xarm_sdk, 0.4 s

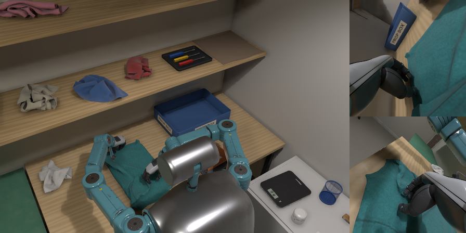R 432 -15 31, 0 2 -100, 18 98 2, 27, tips 15 26 124, 21 67 125, 4 68 125. L 719 48 27, 32 2 -95, -28 96 -8, 27, tips 16 -26 125, 21 -68 125, 4 -68 125. Base. Camera -444 472 1311, 63 -43 -65, -53 -84 4
right.set_servo_cartesian([432.0, -15.4, 31.2, 179.1, 0.1, 169.8])
right.set_gripper_position(238)
right.move_thumb(15.0, 25.6, 124.1)
right.move_index(21.1, 67.5, 125.2)
right.move_middle(4.2, 67.6, 125.1)
left.set_servo_cartesian([719.5, 48.3, 26.8, -175.2, 18.3, -162.0])
left.set_gripper_position(241)
left.move_thumb(15.6, -25.7, 124.9)
left.move_index(21.3, -67.8, 125.5)
left.move_middle(4.0, -68.1, 125.4)
base.move(0.0, 0.0, 0.0)

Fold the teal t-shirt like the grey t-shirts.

right.set_servo_cartesian([431.8, -24.6, 31.1, 179.8, 0.2, 169.8])
right.set_gripper_position(237)
right.move_thumb(15.0, 26.0, 123.9)
right.move_index(20.9, 68.2, 125.3)
right.move_middle(4.2, 68.1, 125.2)
left.set_servo_cartesian([719.5, 39.0, 26.5, -174.2, 18.0, -162.2])
left.set_gripper_position(242)
left.move_thumb(15.6, -25.8, 124.9)
left.move_index(21.2, -67.6, 125.4)
left.move_middle(3.6, -68.4, 125.2)
